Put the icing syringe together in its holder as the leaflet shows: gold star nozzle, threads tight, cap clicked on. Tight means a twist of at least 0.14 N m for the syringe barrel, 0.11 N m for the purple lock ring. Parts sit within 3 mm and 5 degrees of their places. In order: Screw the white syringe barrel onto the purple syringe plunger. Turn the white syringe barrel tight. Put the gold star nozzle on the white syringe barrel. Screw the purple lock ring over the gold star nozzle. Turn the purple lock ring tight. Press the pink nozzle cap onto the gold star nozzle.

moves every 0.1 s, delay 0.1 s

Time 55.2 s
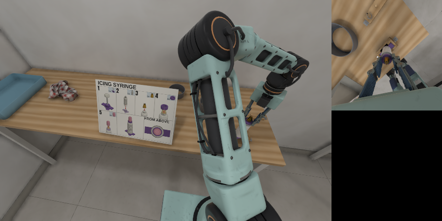C548 R600629354500600500567500426033e521531326

hold
R501501500500502500500
hold
hold
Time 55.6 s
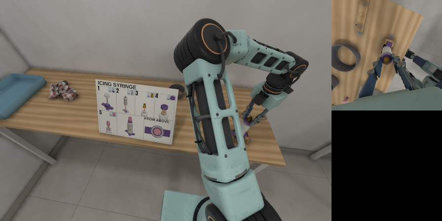C548 R600629354500600500543500410033e519534328

R500501500500499500512
hold
hold
hold
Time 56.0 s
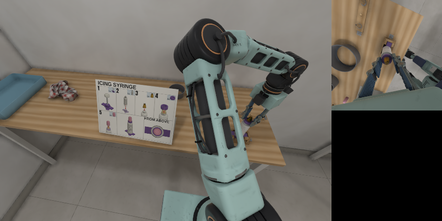C548 R600629354500600500544500410046e519534328

R500500500500496500500
R500500500500476500500e503494496
R501499500500454500500
R501499500500444500500
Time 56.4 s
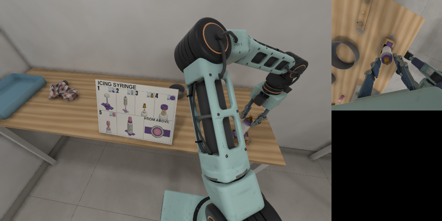C548 R600629354500600500564500423046e521531326

R500499500500441500500
R499500500500442500500
R500500500500442500500e514483486
R500499500500442500500
